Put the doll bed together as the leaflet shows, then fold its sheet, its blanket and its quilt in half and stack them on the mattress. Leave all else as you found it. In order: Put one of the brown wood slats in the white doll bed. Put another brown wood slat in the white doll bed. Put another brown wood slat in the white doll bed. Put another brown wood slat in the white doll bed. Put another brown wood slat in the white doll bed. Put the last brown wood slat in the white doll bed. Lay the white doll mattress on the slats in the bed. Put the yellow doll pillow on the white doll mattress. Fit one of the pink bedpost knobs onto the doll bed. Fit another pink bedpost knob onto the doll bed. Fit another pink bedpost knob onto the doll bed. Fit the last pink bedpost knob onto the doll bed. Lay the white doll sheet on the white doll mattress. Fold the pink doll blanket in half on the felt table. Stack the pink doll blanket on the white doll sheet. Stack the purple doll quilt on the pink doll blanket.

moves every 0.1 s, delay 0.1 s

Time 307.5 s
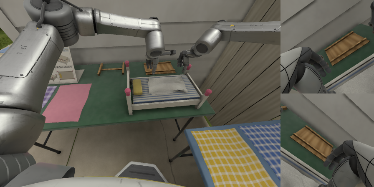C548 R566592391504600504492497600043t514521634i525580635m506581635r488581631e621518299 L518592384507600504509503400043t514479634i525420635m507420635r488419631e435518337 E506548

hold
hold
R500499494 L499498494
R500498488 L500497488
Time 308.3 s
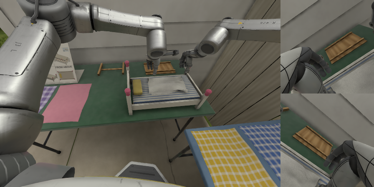C548 R566589384504600504492496600043t514521634i525580635m506581635r488581631e624516295 L519589378507600504509503400043t514479634i525420635m507420635r488419631e434515336 E506548

R501497474 L501498475e504493498
R502499473 L501499475
R502501474 L502501474
R501502474499499501500 L502502475
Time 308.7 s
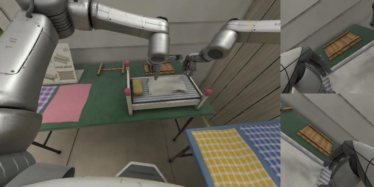C548 R568588371504600504492496600043t514521634i525580635m506581635r488581631e629514288 L520588366507600504508504400043t514479634i525420635m507420635r488419631e435512335 E506548

R501502476 L501503477
R501502478500500500500e505497490 L501503479
R500502483 L500502484
R499501489 L499501489
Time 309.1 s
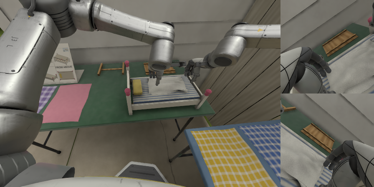C548 R569590362503600505491496600043t514521634i525580635m506581635r488581631e633513282 L521590357507600504508504400043t514479634i525420635m507420635r488419631e437510335 E506548

R499500495 L499500494
R500499498
hold
hold
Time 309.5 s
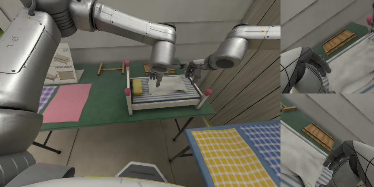C548 R569590360503600504491496600043t514521634i525580635m506581635r488581631e634512280 L521590355507600504508503400043t514479634i525420635m507420635r488419631e438510335 E506548

R499502497499500499500 L500502497
R500506495498500499500 L500506495499500501500
R502511493498500499500 L501511494498500501500
R503513491498500498500 L502514492497500501500
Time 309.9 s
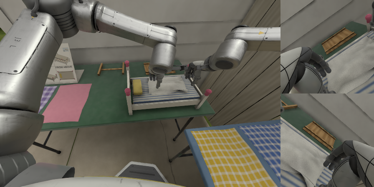C548 R569591359504600503491498600043t514521634i525580635m506581635r488581631e634513280 L521591354506600503508503400043t514479634i525420635m507420635r488419631e439511335 E506548

R503514490497500498500 L502515491497500501500
R503515489496500498500 L501515490497499501500
R503516489497500498500 L502516490496500500500
R503515490497500498500 L502516491496500500500
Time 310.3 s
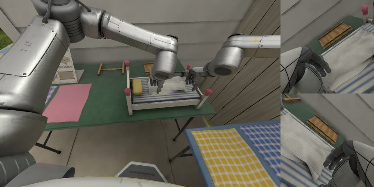C548 R571599354507600498491503600043t514521634i525580635m506581635r488581631e635515281 L523599350504600498509498400043t514479634i525420635m507420635r488419631e442515337 E506548

R502514491497500498500 L501515492497500501500
R501514493498500498500 L500513494
R501512495499500499500 L500511496499500500500
R500509497 L499509498
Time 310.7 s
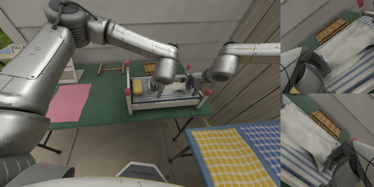C548 R573606351509599494492507599043t514521634i525580635m506581635r488581631e635517282 L523606347504600494508494401043t514479634i525420635m507420635r488419631e444519338 E506548

R499508498 L499508499
R498507499 L499507500
R499505499 L499505500
R499504499 L499504500
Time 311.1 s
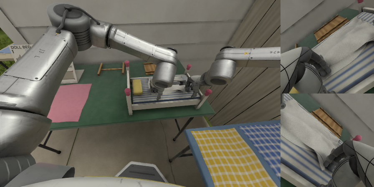C548 R573609350509599494492507599043t514521634i525580635m506581635r488581631e635519283 L523609347504600494509493401043t514479634i525420635m507420635r488419631e445522338 E506548

R499503499 L499503499
R500504499 L499502499
R500504498
R500504498i501501501 L499502499
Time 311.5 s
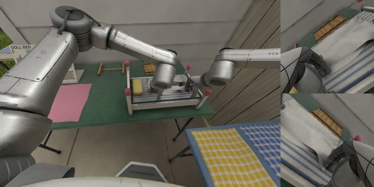C548 R573610351509599495491506599042t514521634i524579635m506581635r488581631e635520283 L523610347504600494509494401043t514479634i525419635m507420635r488419631e446523339 E506548

Lm500499500
Ri501502501
R500505498498500499500
Re497500505 Lm499499501
Ri501503501 Li500501500
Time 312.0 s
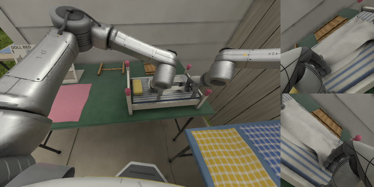C548 R573610351509599495492506599042t514521634i525579635m506581635r488581631e635520283 L524611347504600494509494401043t514479634i525419635m507420635r488419631e446523339 E506548

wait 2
R500504498
R500503498i501503501 Lm500499501
R501503498i501503501 L498501497
R502503498i501503501 L498501496
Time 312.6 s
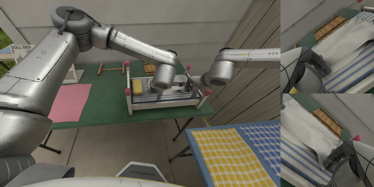C548 R573610351509599495492506599043t514521634i525580635m506581635r488581631e635519283 L524611347504600494509494401043t514479634i525420635m506420635r488419631e446523339 E506548

R503503498 L497502495
R504503498i500503500 L497502495
R505503499 L497502494m500501501
R505503499 L497502494
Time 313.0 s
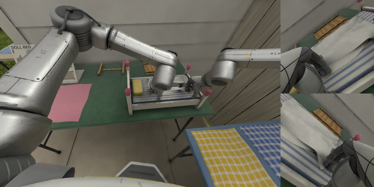C548 R574610351509599495491506599043t514521634i526581636m506581635r488581631e635519282 L523611346504600495508494401044t514479634i525420635m507418635r488419631e446523339 E506548

R504503498i499502500 L497502494m499503501
R503502498 L496502494
R503502498i499501501 L496502494m499503500
R503501499i499501501 L496502495
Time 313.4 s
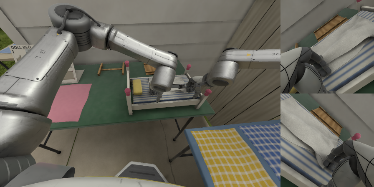C548 R576610351509599494491506599044t514521634i526581635m506581635r488581631e636519281 L522610344504600495508494401043t514479634i525420635m507419636r488419631e445523339 E506548

Lm499502500
R501502499i499501500
Li500499500
Lm499499500
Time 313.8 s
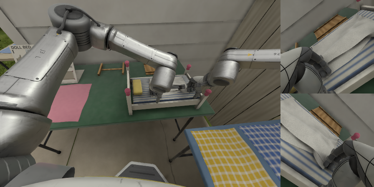C548 R576610351509599494491507599043t514521634i525580636m506581635r488581631e636519281 L522611343504600494508494401042t514479634i525421635m506421635r488419631e445523339 E506548

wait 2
Li500498500m500498501
hold
L498501499
Ri500501501 Li500498501m500498501
R501502498 Lm500498501
Ri501501500 L498502498m500497501
R501503497 L498502498
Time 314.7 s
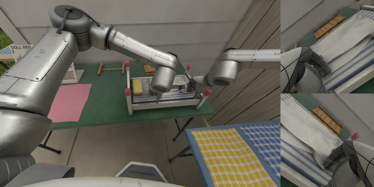C548 R577610351509599494491506599043t514521634i525581636m506581635r488581631e636519281 L522611343504600494508494401043t514479634i525420636m506420635r488419631e445523339 E506548

R501502497 L498502497i500499500
R501502496 L498502495
R502502495 L498502494
R502502494i499498500 L498502493i500501500
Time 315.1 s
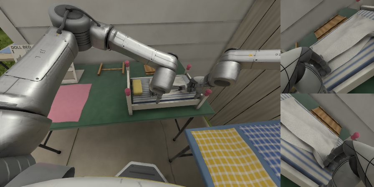C548 R577610350509599494491506599044t514521634i526583635m506581635r488581631e637519280 L522611342504600494508494401045t514479634i525418636m507418635r488419631e446522339 E506548

R502502493i499497500 L498502493i500502500m499501501
R501502494i499496500 L498502493m499502500
R501502495 L498502494i499502499m499503500
R500501496 L498502496
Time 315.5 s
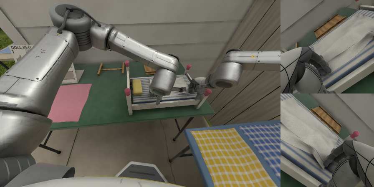C548 R578610348509599494491506599043t514521634i525580635m506581635r488581631e637519278 L522611339504600495508494401044t514479634i525419636m507418635r488419631e446522339 E506548

R500501497 L498502497
hold
R499501498 L497501498m499501501
Li501499501
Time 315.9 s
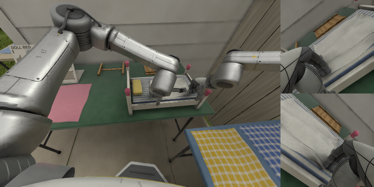C548 R578610347509599494492507599042t514521634i524578635m506581635r488581631e638519278 L522611339504600494508494401042t514479634i524421635m507420635r488419631e446522339 E506548

Ri501502501
Ri501503501 Lm499500501
Rt500498501i501505501m500501500r500502500 Lt500501500i500497500m499498501r500499500
R499499499t499495500i501510500m500505500r500505500 L499499499t499505500i500493500m499494501r500495500
R498495499t499492500i501515500m500508500r500508500 L499495500t499508500i500489500m499489501r500492500
R497490501t498490500i501518499m500510500r500510500 L499490502t498510500i500488500m500484500r500490500
